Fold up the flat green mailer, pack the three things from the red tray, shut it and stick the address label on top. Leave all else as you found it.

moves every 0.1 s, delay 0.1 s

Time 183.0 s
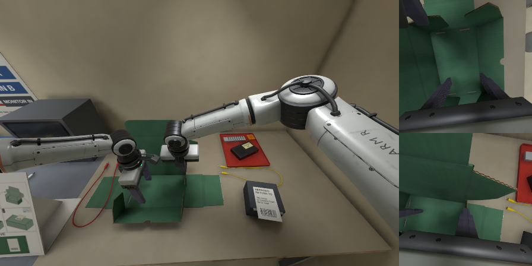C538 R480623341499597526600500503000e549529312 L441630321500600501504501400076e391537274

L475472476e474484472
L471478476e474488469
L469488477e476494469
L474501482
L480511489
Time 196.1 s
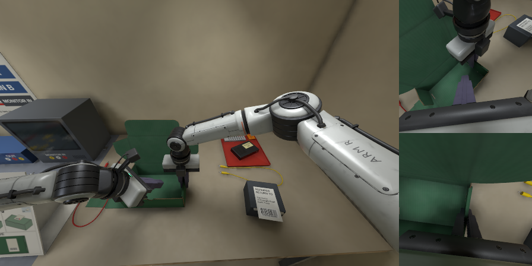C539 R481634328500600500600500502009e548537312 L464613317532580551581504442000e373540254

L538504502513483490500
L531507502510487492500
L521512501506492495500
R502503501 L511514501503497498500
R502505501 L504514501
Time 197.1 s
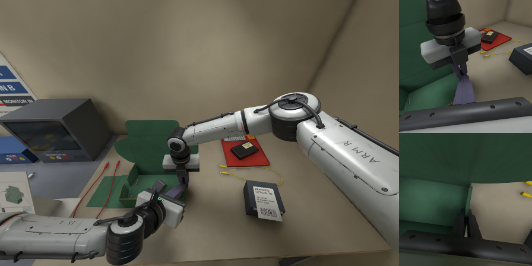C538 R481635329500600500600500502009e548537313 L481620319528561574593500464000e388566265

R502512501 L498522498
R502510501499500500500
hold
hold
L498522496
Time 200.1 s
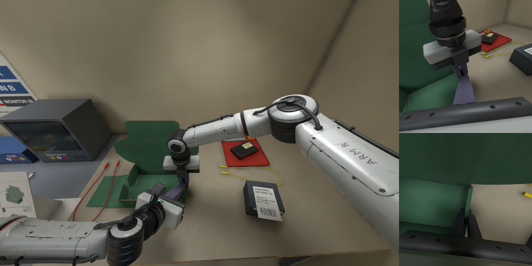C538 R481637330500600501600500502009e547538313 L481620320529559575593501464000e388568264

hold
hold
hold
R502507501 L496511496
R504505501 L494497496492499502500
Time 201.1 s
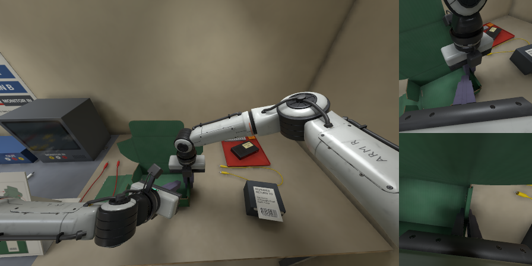C539 R487636329500600500600500502009e552537312 L477613318524571566594499467000e386558266

R527503502 L490497501490497503500
R527503502 L490496501490497504500
R527503501 L490496501490497504500
R527503501 L490496502490497503500
R527503501 L490497502490496503500
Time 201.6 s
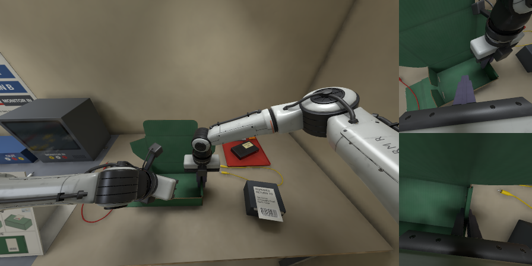C539 R501636330500600500600500502009e564534312 L471611319515584552596499473000e387550269

R527503501e519496497 L490497502490496503500
R525503501499500500513 L491497501491497503500
R516503500 L495498501494499502500
hold
hold
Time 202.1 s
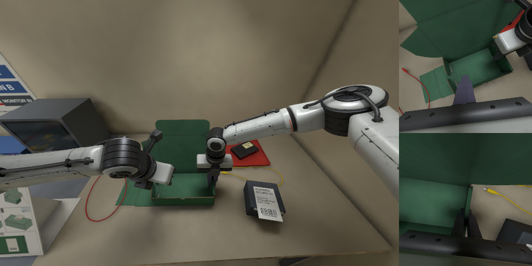C539 R511636330499600500600501502009e574533311 L467609319509592539597500477000e389545272

L499501500
hold
hold
R502502500
R501500500500500500500
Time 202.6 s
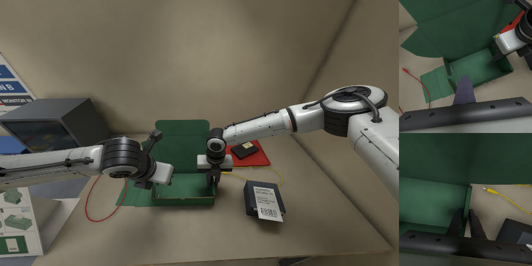C539 R511637330500600500600500502022e574533311 L467609319509591539597500477000e389545271

hold
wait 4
R500499500 L501500499
hold
hold
hold
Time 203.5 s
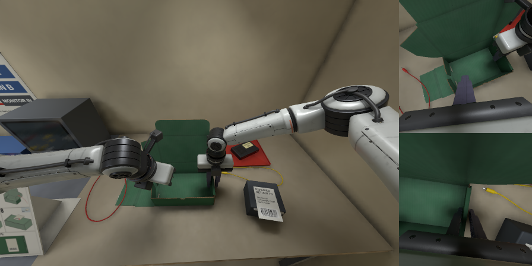C539 R511637330500600500600500502022e574533311 L467609319509591539597500477000e389545272

R499481500 L478502499494497501510
R499463500500500500490 L457504499487494502500
R498461501 L451504500486493502500e482493483
R498468502500499500478 L451507500486493502511e484494484
R498478502 L452511499487493502500e487497486
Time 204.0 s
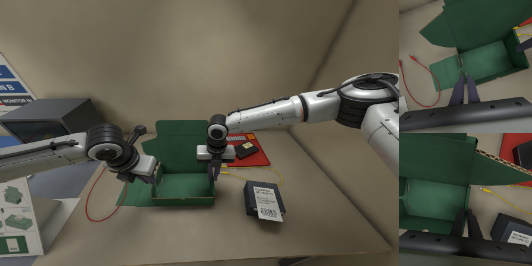C539 R511623331500600500600500502009e577527309 L450611319504597524599499486014e383543266

R498487503e498492499 L453514498489493502505
R499494502 L455516498490492501500
R499499501 L457520497491493501503
R500504500 L464524497493495501500
R500505500 L472527498495496501500
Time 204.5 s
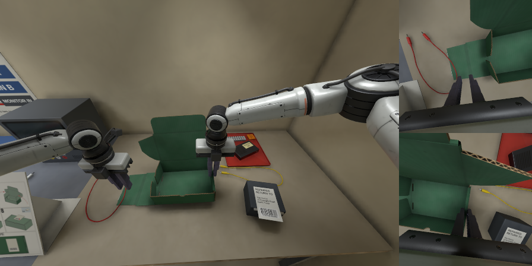C539 R510618331500600500600500503009e577523309 L425620317501600504600499499022e377544258

R500508500 L481531499497497501500
R500510500 L488532500
R500511500 L494520500
R500512500 L498506500
R500512500
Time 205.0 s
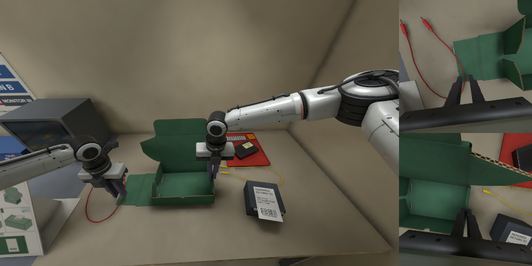C539 R510624331499600500600501503009e576526309 L417634317500600500600500502022e376550256

R500511500
R500511500
hold
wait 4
L500500502
L500501503
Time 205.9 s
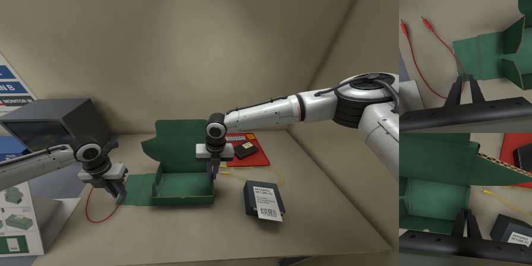C538 R510624332500600500600500503009e576527310 L417634317500600500600500502022e376550257

L500501503
hold
hold
R500508500500500500510 L498508502500500500497
R500505500500500500513 L496514503
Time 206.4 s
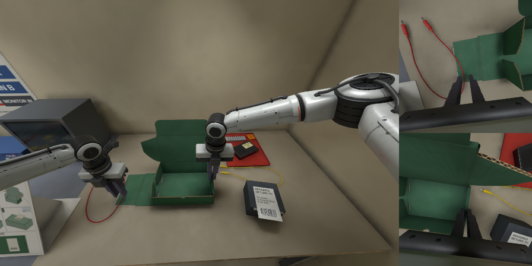C538 R510624332500600500600500503009e576527310 L417634318500600500600500502022e376550257

R500503500 L496515503
R500502500 L497513502
R500499500 L499511501
R500498500 L500509500
L500505500
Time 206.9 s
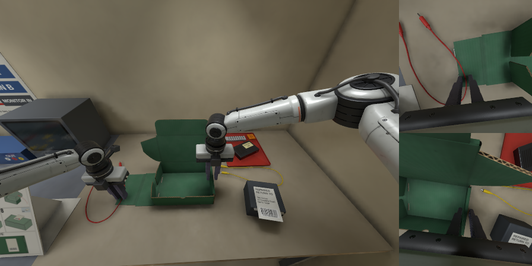C539 R510624331500600500600500503022e576527309 L415641318500600500600500502019e377553257

hold
L500501500500500500481
hold
hold
hold
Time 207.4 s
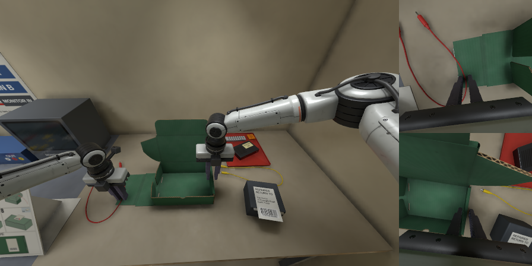C539 R510624331500600500600500503022e576527310 L415642318500600500600500502005e377553257

hold
hold
R500490500 L495498498
R500481500 L490495497500499500500
R500482500 L486495496
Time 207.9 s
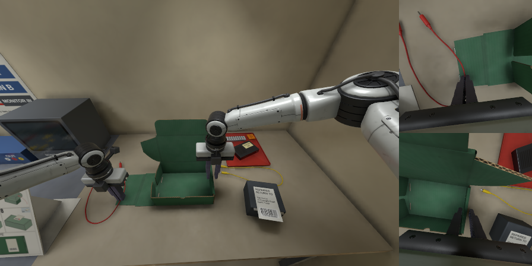C539 R510621331500600500600500503022e576526309 L414641318500600500600500503003e377553256

R501489500e501491498 L483498494500499500500
R500495500 L482500494
R499499500499500500478 L481500494500499500500
R499502502 L482501494
R498503504 L484502494
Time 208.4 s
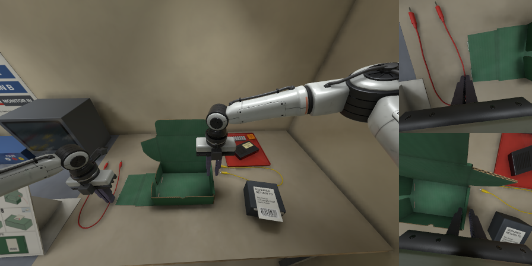C539 R510617332500600500600500503022e577523308 L404640315500600500600500505003e373552251

L488505496
R500501501 L492507497500499500511e498498497
hold
hold
L500500500
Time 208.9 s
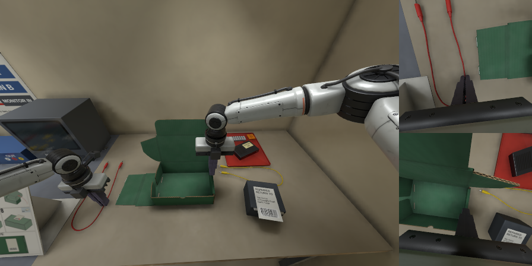C539 R510617333500600499600500503000e576523309 L400642313500600500600500506005e371551247

hold
hold
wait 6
R499505500 L502500499500500500505
R499511501 L503500499500500500509
R500512501 L503500500
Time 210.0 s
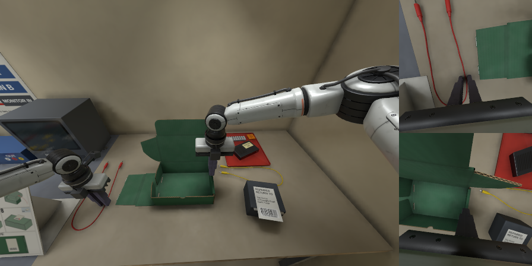C539 R510619333500600500600500503000e576524309 L400642313500600500600500506014e371551247

R500511501500499500500 L504500501500500500513
R500510501 L504500500
R500512501 L503499500
R501516501 L502493502
R501519501 L502487505500501500495
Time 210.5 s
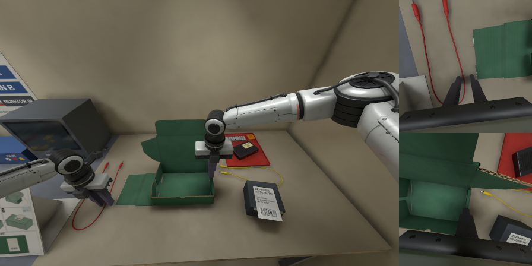C538 R509622334500600500600500503000e575526310 L402642313500600500600500506028e371551249

R501520501 L502488509
L504494515499501500482
L506499522
L507501527499501500482
R501519501500500500500 L507503529
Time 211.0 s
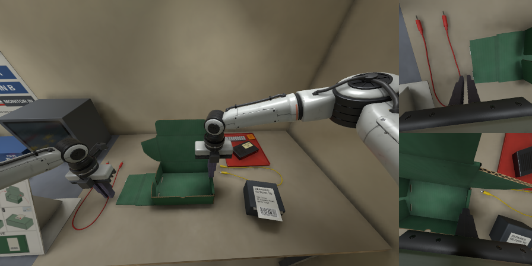C538 R509622334500600500600500503000e575527311 L404637321500600500600500504000e374551254

L506505526
L504504516
hold
hold
hold
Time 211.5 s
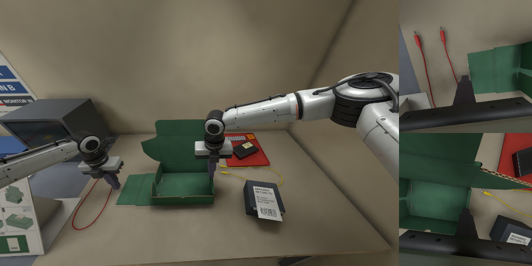C538 R509622334500600500600500503000e575527311 L406638329500600500600500503000e380552262

hold
hold
L499502503
L499503504
hold
hold
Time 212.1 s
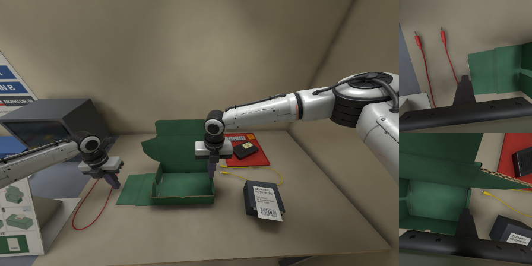C538 R509622334500600500600500503000e575527311 L406638329500600500600500503000e380552262

L500507502500500500500
L500512503
L501512503
L502509502
L504506502
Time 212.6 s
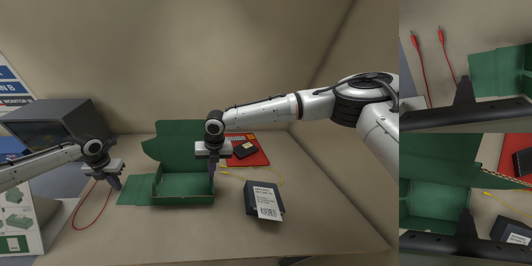C538 R509622334500600500600500503000e575527311 L407642330500600500600500503000e381554263

L505504502
L503499502
L502495502e499493501
L502492502
L503491502
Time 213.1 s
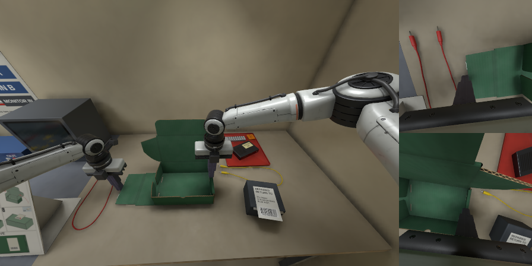C538 R510622334500600500600500503000e575527311 L408641330499600500600501503000e381553263

L504491502500500498500
L505490502500500497500
L507488502499500493500
L510487502499501489500
L514486502500501486500
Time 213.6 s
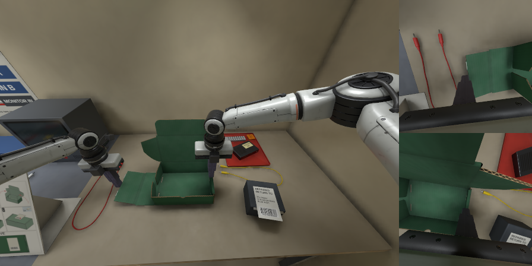C538 R510622334500600500600500503000e575527311 L409634330506600500600494503000e380551262

L517487502500500484500
L520493502500500483500
L522498502500500484500
L524505502500500486500
L522508503500500489500
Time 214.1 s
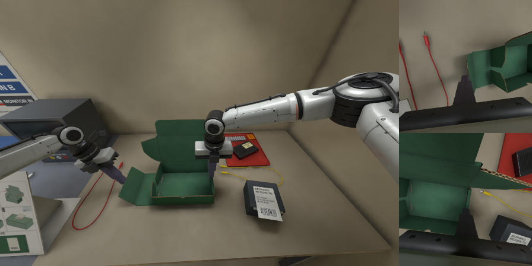C538 R509622334500600500600500503000e575527311 L418629330533594501594467503000e377553258

L522503503500500493500
L521495503500500496510
L523487503500500498508
L525483503500500499534e502491506
L527485503
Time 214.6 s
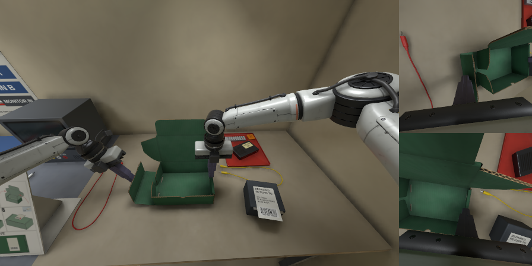C538 R509622334500600500600500503000e575527311 L430626330542591502591458503000e378555259

L528489503499500500540
L529496503499500500540
L530502503500500500540
L529507503500500503540
L526509503499500506524
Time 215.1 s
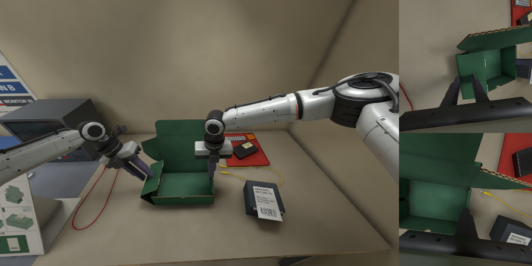C538 R509622334500600500600500503000e575527311 L446622331541591502591459503044e382553264

L520510503499500511500
L513511503499500515500e521489522
L507512503499500517500
L502513503499500517500
L499514502499500515500
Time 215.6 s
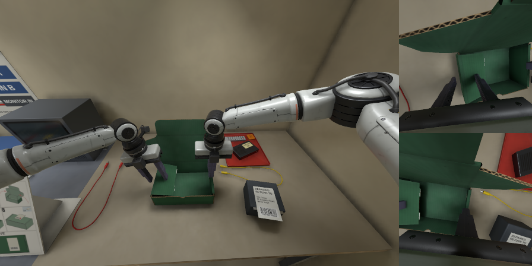C538 R509622334500600500600500503000e575527311 L454626331517599501598483503057e392549275

L496516502499500513492
L493520502499500508500
L492521502500500504500
L494515501
L497507501499500501500
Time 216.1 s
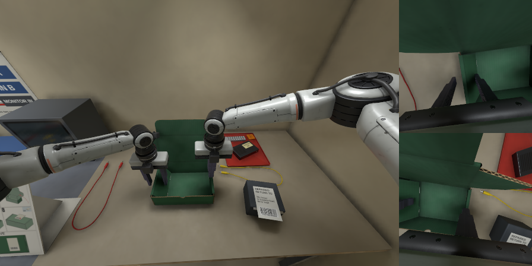C538 R509622334500600500600500503000e575527311 L452634331500600501600499503050e399551279

hold
L499502502499500500460
L500502502500500500460
L497502502500500501477
hold
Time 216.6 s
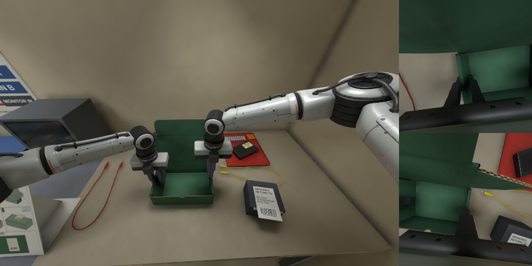C538 R509622334499600500600501504000e575527311 L453634331502600500600498503021e400551279

hold
L496502502
L496501502
hold
L496500502
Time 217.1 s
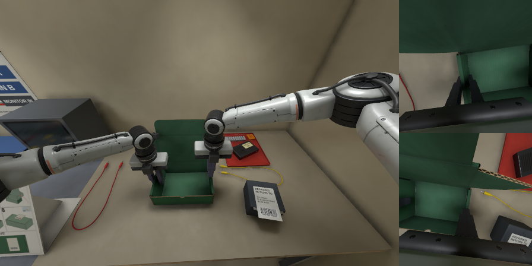C538 R509622334499600500600501504000e575527311 L452634331502600500600498503019e399551279

hold
hold
hold
hold
hold
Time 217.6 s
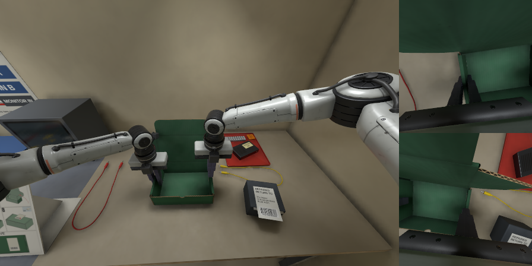C538 R509622334499600501600501504000e575527311 L452634331502600500600498503013e399551279

hold
hold
L498502502499500502517
L497502502
hold
L498503502500499501500
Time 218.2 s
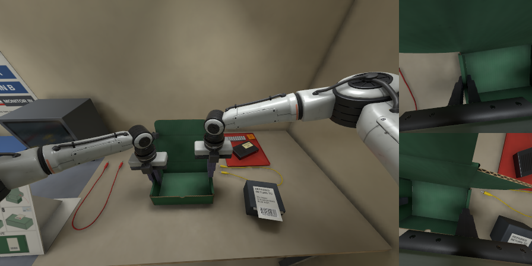C538 R509622334499600501600501504000e575527311 L451634331501600500600499503011e399551279

L498507502
L500510502
L501507502
hold
hold
